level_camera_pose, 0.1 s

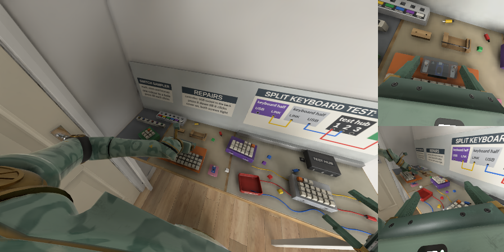R 452 433 79, -48 9 87, 84 -24 48, 110. L -23 550 394, 25 71 65, 94 -1 -35, 98. Base. Head 21 47. Camera 598, 0 73 68, 100 0 0
R613608270452509587584476548110 L494637348525571565594499465098 B500500500 E500500

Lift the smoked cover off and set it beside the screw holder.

L494639348
